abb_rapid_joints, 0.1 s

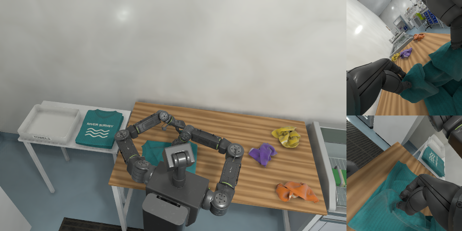R joints 92 4 -92 91 98 -67 -16, 404 121 182, 5 -25 -97, -19 95 -26, 2, tips 12 22 104, 17 37 103, 4 38 105, -11 39 103, -24 40 92. L joints 65 53 -63 90 110 -56 -46, 562 157 184, 9 -24 -97, -33 91 -26, 0, tips 16 -33 104, 17 -48 106, 2 -44 105, -10 -39 102, -23 -40 92. Torso joints 714. Base. Camera -630 -243 1651, 65 26 -72, 40 -92 3
T_ROB_R: MoveAbsJ [92.2,3.6,-92.0,90.8,97.7,-67.4,-15.7], vmax, fine, tool0;
T_ROB_R: g_MoveTo 2.2;
T_ROB_R: Set_thumb [12.5,22.4,103.8];
T_ROB_R: Set_index [17.2,36.8,103.5];
T_ROB_R: Set_middle [4.3,37.6,104.9];
T_ROB_R: Set_ring [-10.7,38.8,102.7];
T_ROB_R: Set_little [-23.6,40.1,91.7];
T_ROB_L: MoveAbsJ [65.0,52.6,-62.5,89.9,110.4,-56.3,-46.3], vmax, fine, tool0;
T_ROB_L: g_MoveTo 0.5;
T_ROB_L: Set_thumb [15.5,-32.6,104.5];
T_ROB_L: Set_index [17.3,-47.8,105.7];
T_ROB_L: Set_middle [2.1,-43.6,104.9];
T_ROB_L: Set_ring [-9.8,-39.3,101.8];
T_ROB_L: Set_little [-23.3,-40.3,91.9];
Set_torso [714.0];
Set_base [0.0,0.0,0.0];

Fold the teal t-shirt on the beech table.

T_ROB_R: MoveAbsJ [92.3,4.0,-92.0,91.6,97.6,-67.2,-15.4], vmax, fine, tool0;
T_ROB_R: g_MoveTo 0.0;
T_ROB_R: Set_thumb [16.2,53.0,90.7];
T_ROB_R: Set_index [15.3,22.1,94.7];
T_ROB_R: Set_middle [4.2,29.4,100.0];
T_ROB_R: Set_ring [-10.5,38.7,102.5];
T_ROB_R: Set_little [-23.5,40.9,91.6];
T_ROB_L: MoveAbsJ [65.1,52.6,-62.7,90.5,110.0,-56.1,-45.8], vmax, fine, tool0;
T_ROB_L: g_MoveTo 0.2;
T_ROB_L: Set_thumb [16.8,-63.2,87.6];
T_ROB_L: Set_index [16.4,-28.9,96.7];
T_ROB_L: Set_middle [3.8,-34.9,100.3];
T_ROB_L: Set_ring [-9.3,-36.4,100.4];
T_ROB_L: Set_little [-23.2,-40.3,91.9];
Set_base [-13.6,43.1,0.1];
